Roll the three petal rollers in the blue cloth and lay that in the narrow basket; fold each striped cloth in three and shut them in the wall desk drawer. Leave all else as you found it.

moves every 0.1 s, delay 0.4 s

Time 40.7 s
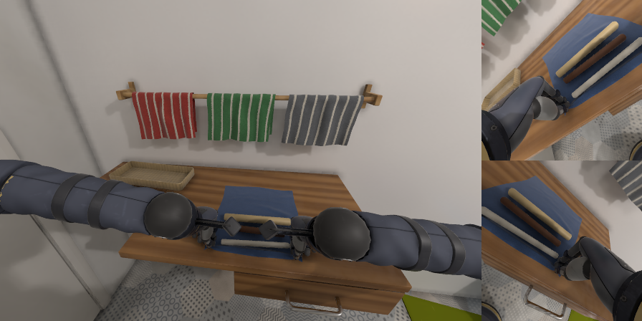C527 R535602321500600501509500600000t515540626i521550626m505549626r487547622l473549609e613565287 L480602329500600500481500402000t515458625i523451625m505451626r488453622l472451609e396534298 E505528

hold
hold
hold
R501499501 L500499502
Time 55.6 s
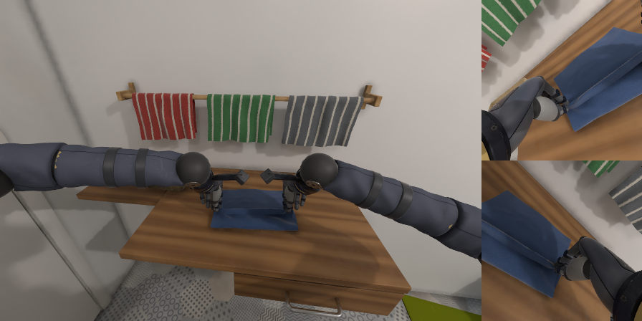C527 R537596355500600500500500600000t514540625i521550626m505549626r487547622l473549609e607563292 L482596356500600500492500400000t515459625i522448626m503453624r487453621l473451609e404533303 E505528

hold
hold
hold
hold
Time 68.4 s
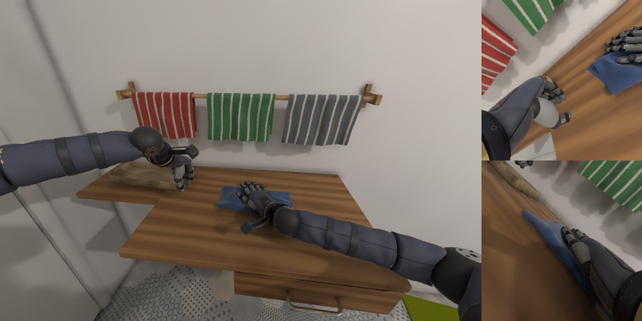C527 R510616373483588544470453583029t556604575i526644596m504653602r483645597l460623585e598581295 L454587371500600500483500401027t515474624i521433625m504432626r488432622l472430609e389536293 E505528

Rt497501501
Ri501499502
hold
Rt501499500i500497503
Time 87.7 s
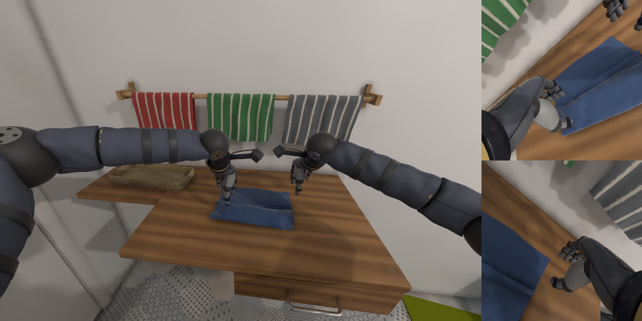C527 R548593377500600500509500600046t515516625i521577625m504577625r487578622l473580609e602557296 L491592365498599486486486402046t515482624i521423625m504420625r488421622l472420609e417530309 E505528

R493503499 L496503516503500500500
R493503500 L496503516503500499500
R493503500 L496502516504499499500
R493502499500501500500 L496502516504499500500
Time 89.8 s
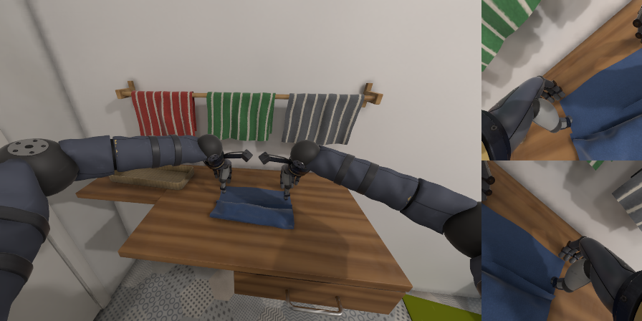C527 R540598377500600500510500599046t515516625i521577625m504577625r487578622l473580609e598558298 L486597385500600500486500401045t515483624i521423625m504423625r488422622l472420609e419536311 E505528

R500503499 L499504501
R500503499 L500502500
hold
hold
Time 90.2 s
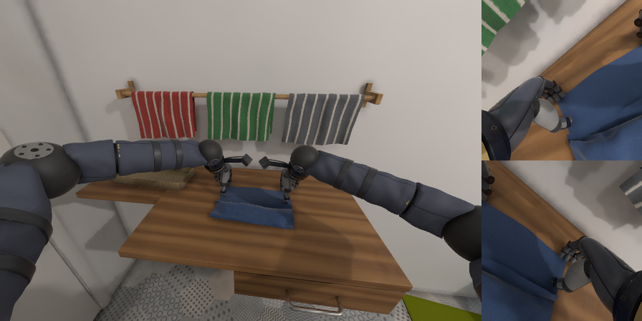C527 R540601377499600500510500599046t515516625i521577625m504577625r487578622l473580609e598560298 L486601385500600500486500401045t515483624i521423625m504423625r488422622l472420609e419538312 E505528

Rt500505500i500495500m500495500r500495500l500495500 Lt500496500i500504500m500504500r500505500l500505500
hold
Ri500495500m500495500r500495500l500495500 Lt500496500i500504500m500504500r500506500l500505500
Rt500505500i500496500m500495500r500495500l500495500 Lt500497500i500504500m500504500r500506500l500505500
R500504501i500496500r500495500l500495500 Lt500497500i500504500m500504500r500506500l500505500
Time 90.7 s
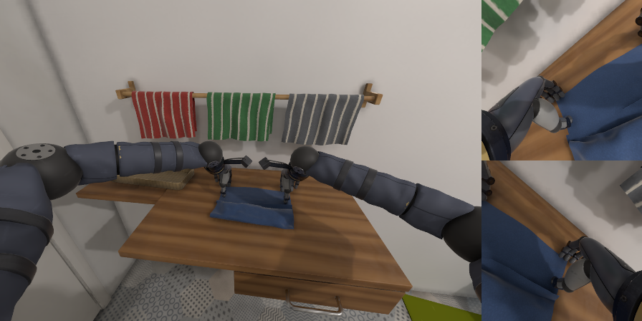C527 R540601377499600500510500599045t515517624i521577625m504577625r487578622l473580609e598560299 L486601385500600500486500401045t515483624i521423625m504423625r488422622l472420609e419538312 E505528

Rt500505500i500496500m500495500r500495500l500495500 Lt500497500i500504500m500504500r500506500l500505500
Rt500506500i500496500m500496500r500495500l500495500 Lt500497500i500504500m500504500r500506500l500505500
Ri500495500m500495500r500495500l500495500 Lt499497500i500504500m500504500r500506500l500505500
Rt500507499i500495500m500495500r500495500l500495500 Lt499496500i500504500m500504500r500506500l500505500
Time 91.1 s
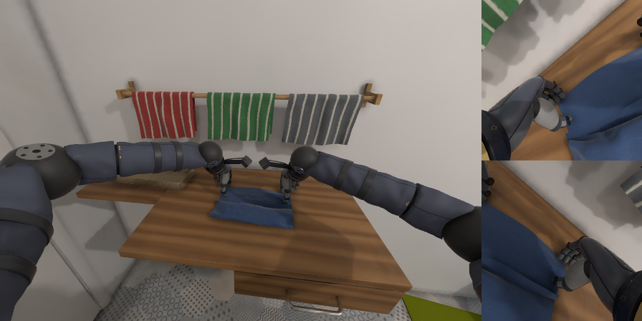C527 R540601377499600500510500599036t515519625i521571625m504571625r488572622l472573609e598560299 L486601385500600500486500401037t515480624i521427625m504428625r488429622l472427609e419538312 E505528

Rt500507499i500495500m500495500r500495500l500495500 Li500504500m500504500r500506500l500505500
Rt500507499i500495500m500495500r500495500l500495500 Lt500496500i500504500m500504500r500506500l500506500
Ri500495500m500495500r500494500l500495500 Lt500495500i500504500m500504500r500506499l500506500
Rt500504500i500495500m500495500r500494500l500495500 Lt500495500i500504500m500504500r500506499l501506500
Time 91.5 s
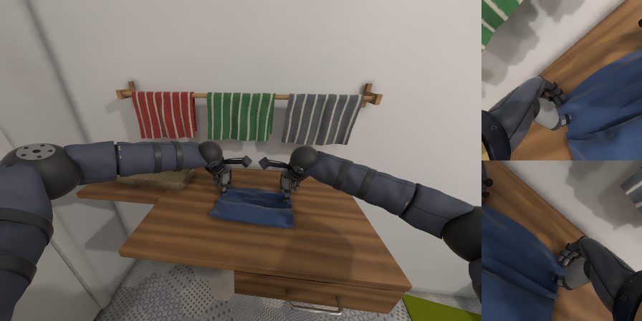C527 R540601377499600500510500599028t515522625i521566625m504565625r488565622l472567609e598560299 L486601385500600500486500401029t515477624i521432625m504433625r488437622l472434609e419538312 E505528

Rt500504500i500495500m500495500r500494500l500495500 Lt500495500i500504500m500504500r500505500l501506500
Rt500504500i500495500m500495500r500494500l501495500 Lt500495500i500505500m500504500r500504500l500506500
Rt500505500i500495500m500495500r500494500l501494500 Lt500494500i500505500m500504500r500505500l500506500
Rt500505500i500495500m500495500r500494500l500494500 Lt500494500i500505500m500504500l500505500
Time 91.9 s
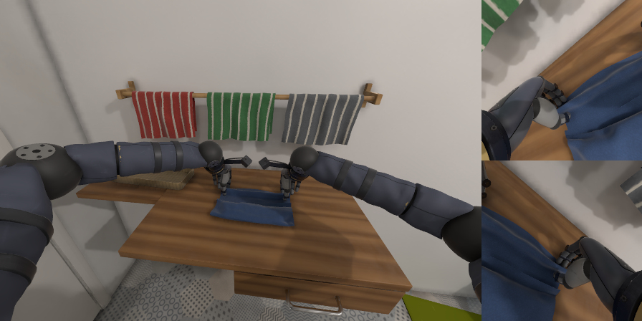C527 R540601377499600500510500599015t515529624i521559625m504559625r487559622l472560609e598560299 L486601385500600500486500401021t515473624i521437625m504438625r488445622l472441609e419538312 E505528

Rt500505500i500495499m500495500l500495500 Lt500494500i500505500m500504500
Rt500506500i500495499m500496500 Lt500493500i500505500m500504500
Rt500506500 Lt500493500i500505500m500505500
Rt500507500 Lt500493499i500506499m500505500
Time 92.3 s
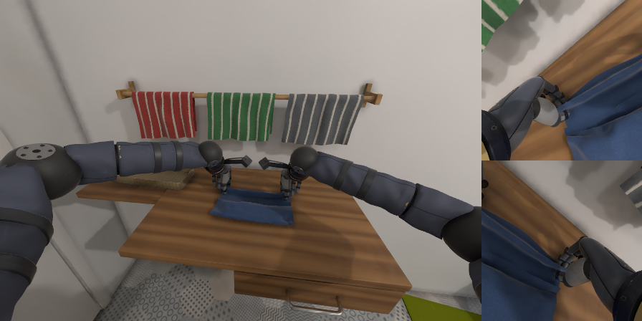C527 R540601377499600501510500599005t515533624i521553626m504552625r487551622l472554609e598560299 L486601385500600500486500401011t515468625i521442625m504443625r488451622l472448610e419538312 E505528

Rt501515495i499493497m500496498 Lt500492499i500506498m500505500
Rt503528488i498485494m501492496 Lt500493499i500503499m499500500
Rt505538480i497479490m501489494 Lt501482494i499509497m500503498
Lt503469486i498517493m501507495
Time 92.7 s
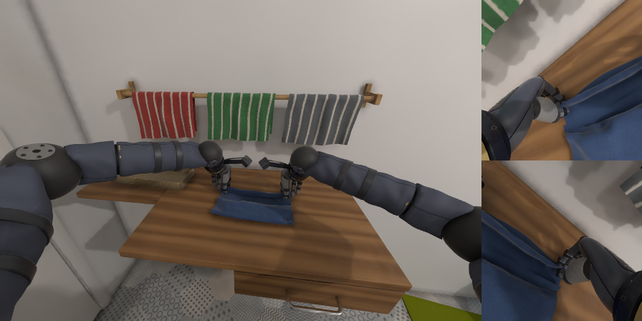C527 R540601377499600500510500599000t515536625i521549625m504548626r487547622l472549609e598560299 L486601385500600500486500401000t515462625i521448626m504449625r488453622l472451609e419538313 E505528

Lt505461479i497523489m501510494
hold
hold
hold
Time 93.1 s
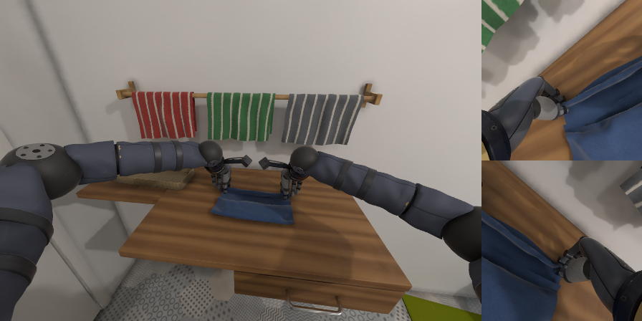C527 R540601377499600500510500599000t515538625i522549625m505547626r487547622l472549609e598560299 L486601385500600500486500401000t515461626i521448626m504450626r488453622l472451609e419538313 E505528

hold
hold
hold
hold
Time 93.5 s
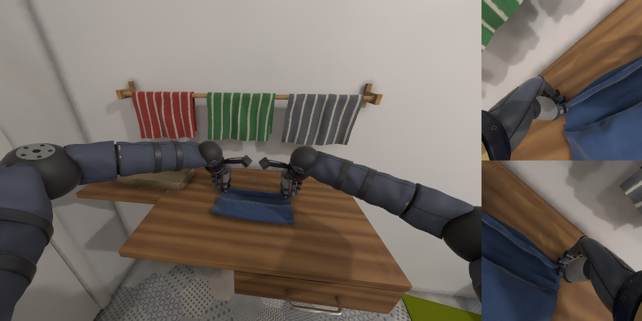C527 R540601377500600500510500599000t515538625i522549625m507547626r487547622l472549609e598560299 L486601385500600500486500401000t515460625i522449626m504451625r488453622l472451609e419538313 E505528

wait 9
R500502499 L500501500
R500499498 L500498498
R499496497 L499494496e498492498
R499492495 L499491495
R499489494 L499490494
R499489494 L499490494
R499490495 L499490495
R500491494 L499490494
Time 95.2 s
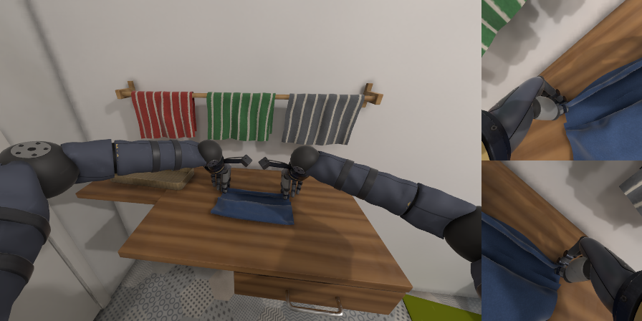C528 R540600376500600500510500599000t515538625i522549625m507547626r487547622l472549609e599559298 L486600384500600500486500401000t515459625i522449626m504451625r488453622l472451609e418536311 E505528

R500491494 L500491493
R499491493 L499491493
R499491493 L499491493
R499492493 L499492492
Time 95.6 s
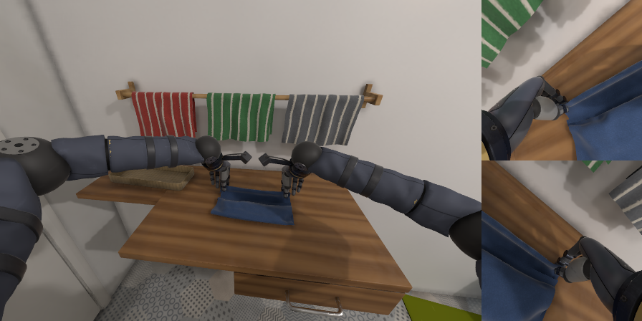C528 R539596374500600500510500599000t515538625i522549625m507547626r487547622l472549609e599558297 L485596381500600500486500401000t515459625i522449626m504451625r488453622l472451609e417535310 E505528

R499492492 L499492492
R499493491 L499492492
R499493491 L499493492
R499493492 L499493491
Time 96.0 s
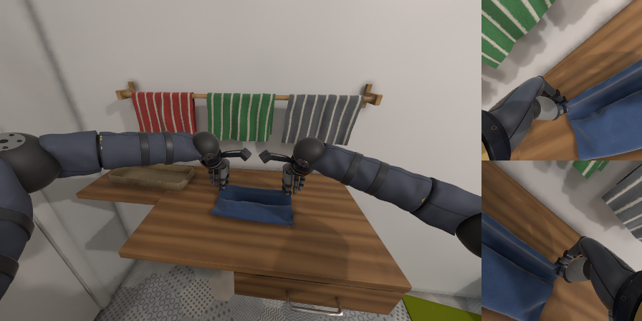C527 R539592370500600500510500599000t515538625i522549625m507547626r487547622l472549609e601556297 L485592378500600500486500401000t515459625i522449626m504451625r488453622l472451609e415532308 E505528

R499493492 L499493491
R499493491 L499493491
R499493491 L499493491
R498493491 L498493492
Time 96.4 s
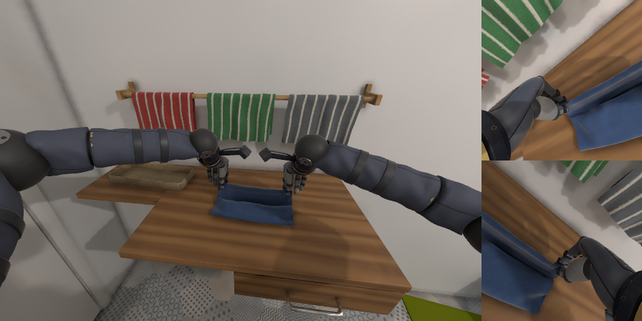C527 R539589367499600500510500599000t515538625i522549625m507547626r487547622l472549609e602555296 L484589374500600500486500401000t515459625i522449626m504451625r488453622l472451609e413530307 E505528

R498493491e502493498 L498493491
R499493491 L499493491
R499492492 L499493491
R499493492 L499493491
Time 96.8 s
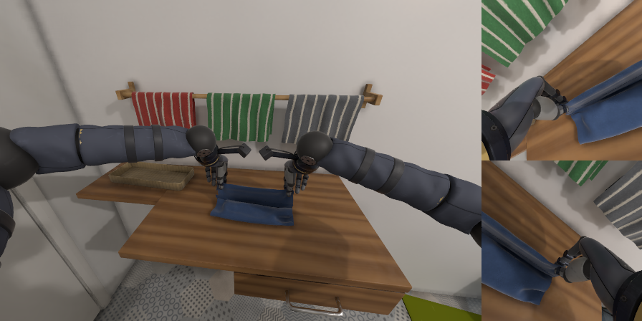C527 R538586363500600500510500599000t515538625i522549625m507547626r487547622l472549609e603553295 L484586371500600500486500401000t515459625i522449626m504451625r488453622l472451609e411528305 E505528

R499493491 L499493492
R499493491 L499493492
R499493491 L499493491
R499493492 L499493490
